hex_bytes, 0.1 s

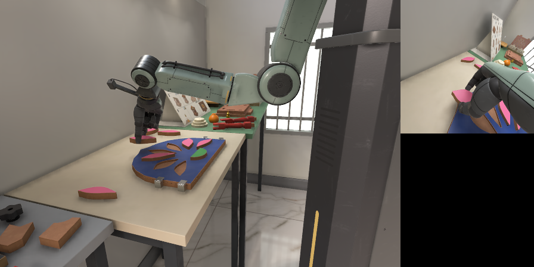R -215 231 780, -26 97 2, 6 0 100, 22, tips 19 27 149, 20 82 150, 8 54 76, -13 51 67. Base. Camera 302, -1 28 96, 100 4 0

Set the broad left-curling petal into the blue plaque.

7696F77DE86D7F6658F08800800800800800800800800800800800800800800800
